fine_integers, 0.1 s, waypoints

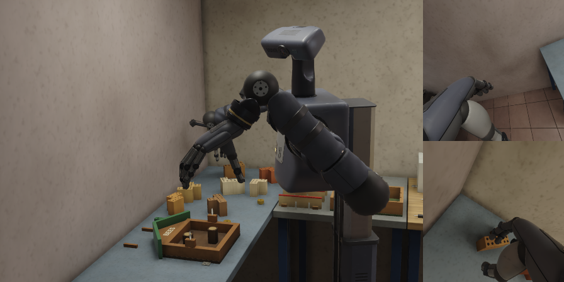R 256 -800 115, 0 0 -100, -50 -87 0, 44, tips 15 17 124, 24 77 125, 6 76 125, -10 40 66, -22 39 59. L 354 495 427, 0 0 -100, -100 0 0, 96, tips 15 12 123, 21 -106 124, 4 -106 125, -13 -107 122, -28 -104 102. Base. Camera 410 1638 797, -5 -97 -24, -100 6 -4
25572,-80018,11475,-30332,8158,27,4422,1511,1736,12416,2361,7684,12522,593,7631,12526,-1012,3976,6561,-2174,3927,5922,35395,49506,42714,22197,-22224,0,9600,1502,1198,12309,2111,-10566,12424,400,-10619,12530,-1256,-10691,12154,-2816,-10436,10222,0,0,0

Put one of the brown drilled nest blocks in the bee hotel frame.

22490,-82007,10642,-31258,2987,38,4437,1524,1724,12416,2359,7696,12523,590,7646,12531,-1018,3986,6544,-2126,3849,5935,35314,49587,42695,22202,-22229,3,9600,1501,1198,12309,2112,-10565,12424,400,-10619,12530,-1256,-10691,12154,-2816,-10436,10223,0,0,-2
